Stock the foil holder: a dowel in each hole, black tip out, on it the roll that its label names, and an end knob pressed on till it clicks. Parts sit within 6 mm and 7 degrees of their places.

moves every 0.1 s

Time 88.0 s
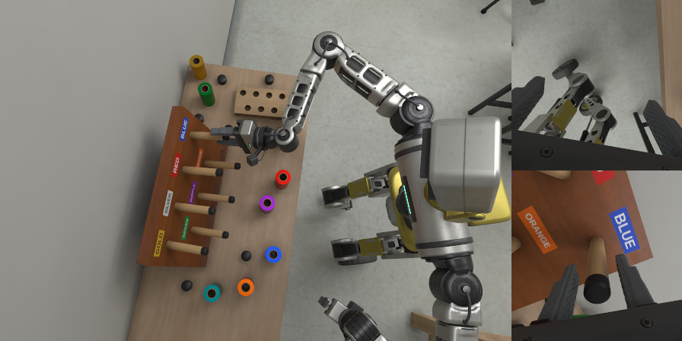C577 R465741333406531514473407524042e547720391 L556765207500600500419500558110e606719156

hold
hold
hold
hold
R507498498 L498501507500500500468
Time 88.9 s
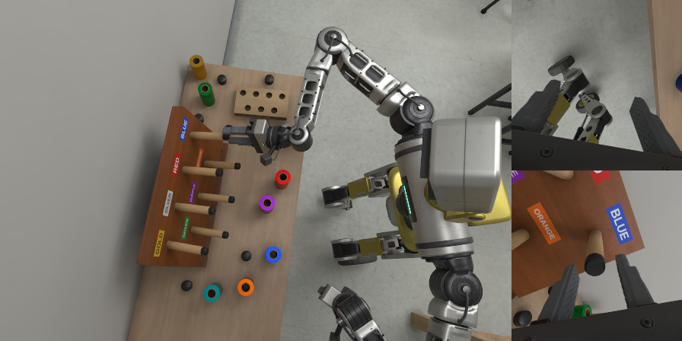C577 R477737333406530514473407524042e550718394 L552767219500600500419500558078e592720159

R530494530 L483505550
R523497542 L482505552
R519499550 L482506551
R517499553 L482506551e455502540
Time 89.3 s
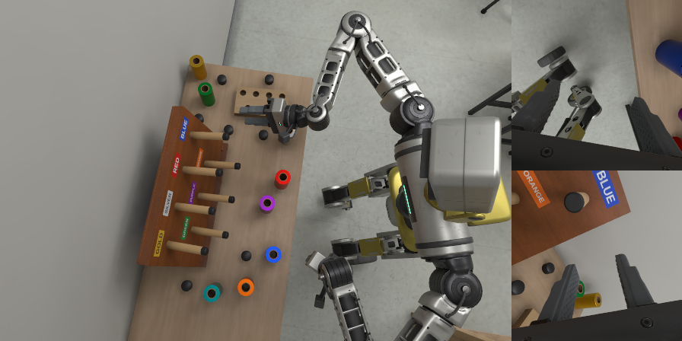C577 R487736350406530514473407524042e570718407 L544769240500600500419500558078e568723173

R517499553 L483505551
R516499550 L482505551
R515500545 L482505551
R511499534 L482505551
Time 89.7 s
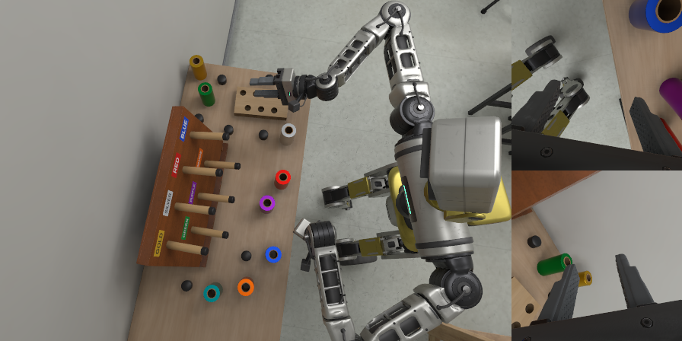C577 R494735372406530514473407524042e598718414 L536771263500600500419501558078e551724193

R507500522 L482506550
R503500510 L482506550
R501500503 L482505551e487499549
Re501503500 L482505551e490496552
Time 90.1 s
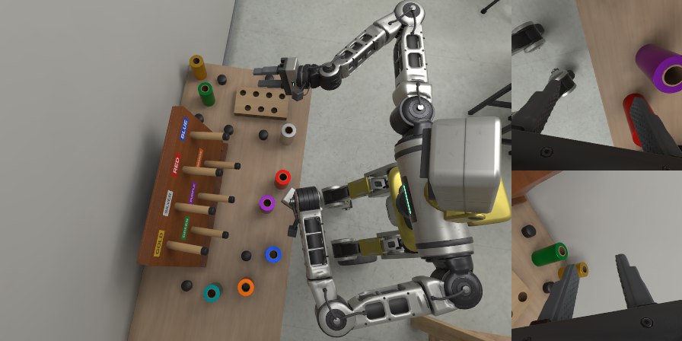C577 R496735377406530514473407524042e605717414 L528774285501600500419501558078e543725215

L482505550
L483505547
L484504543
L488504532
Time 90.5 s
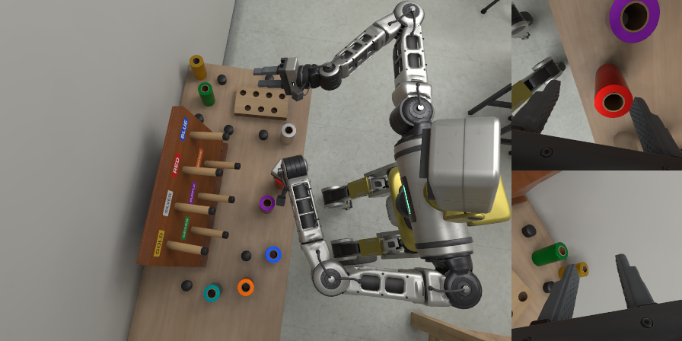C577 R496735377406531514473407524042e605718414 L521776306501600499419501558078e542724237

L492502520
R500500500 L496501509
hold
hold
